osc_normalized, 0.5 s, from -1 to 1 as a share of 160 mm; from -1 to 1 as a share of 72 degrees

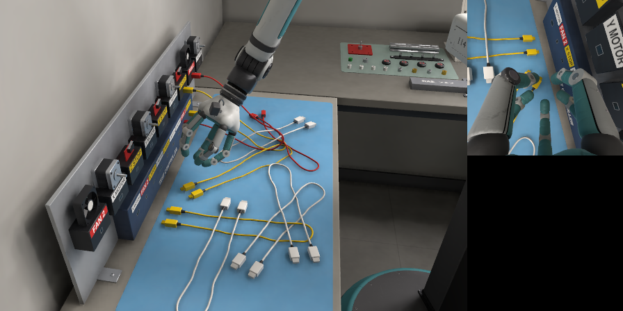R 704 -123 88, 59 34 -73, 26 -94 -23, 42, tips 0 -29 147, 27 -9 146, 17 23 146, -17 23 147, -27 -9 146. Camera 723 708 688, -10 -80 -59, -99 14 -1

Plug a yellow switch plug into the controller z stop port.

[0.072, 0.111, -0.187, -0.016, 0.007, 0.042, 0.47, 0.000, 0.000, 0.000, 0.000, 0.000, 0.000, 0.000, 0.000, 0.000, 0.000, 0.000, 0.000, 0.000, 0.000, 0.000]
